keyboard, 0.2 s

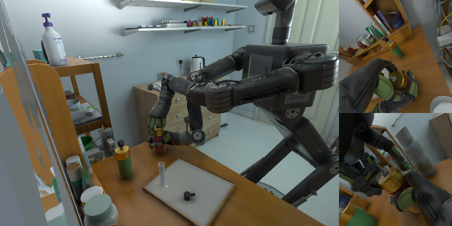R -110 451 712, -88 20 -43, -44 0 90, 10, tips 16 32 122, 21 63 124, 5 50 123, -13 56 120, -27 73 109. L -73 389 731, 0 100 -1, 50 1 86, 63, tips 15 -8 124, 24 -86 125, 6 -86 126, -9 -40 66, -21 -39 59. Base. Camera 510, -2 39 92, 100 5 0

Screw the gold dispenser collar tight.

R> x10 L> s1 x1 thumb 0 -1 0 index 0 1 0
